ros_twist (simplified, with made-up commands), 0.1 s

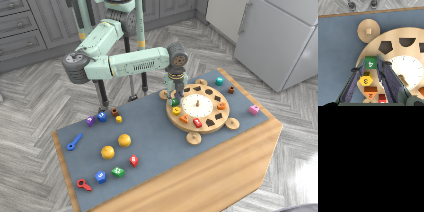R 604 69 56, 0 1 -100, 8 100 1, 29. Base. Camera 1205 -324 838, -58 31 -75, 47 88 0

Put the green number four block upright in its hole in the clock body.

twist: {linear: {x: 0.000, y: 0.000, z: 0.000}, angular: {x: 0.00, y: 0.00, z: 0.00}}
gripper: {position: 0.050}
cmd_vel: {linear: {x: 0.000, y: 0.000}, angular: {z: 0.00}}
